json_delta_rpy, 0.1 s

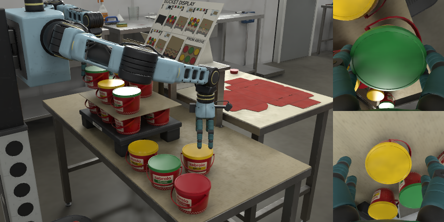R 449 -445 136, 0 1 -100, -61 -79 0, 112, tips 19 -66 131, 19 66 131, -19 66 131, -19 -66 131. L 322 132 267, -1 0 -100, -87 49 0, 105, tips 19 60 132, 19 -62 132, -19 -61 132, -19 61 132. Base. Camera -302 -1279 675, 54 76 -37, 81 -58 -1

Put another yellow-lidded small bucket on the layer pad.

{"right": {"position": {"x": -6.0, "y": 5.5, "z": -11.0}}, "left": {"position": {"x": 0.0, "y": 0.1, "z": -7.0}, "rotation": {"roll": 0.4, "pitch": -0.2, "yaw": 0.0}, "grip": 0.81}}
